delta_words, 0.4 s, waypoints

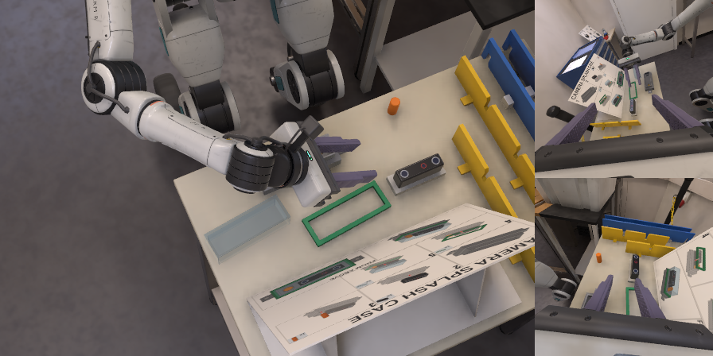R 169 1262 538, 70 65 32, 41 0 -91, 50. L 388 1042 699, -57 54 -62, -54 32 78, 128. Base. Camera 1359, 1 93 37, 100 -1 0

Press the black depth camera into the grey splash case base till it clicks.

R right 111 down 22 away 10 tipaway 0 L right 0 tipaway 0 B500500500
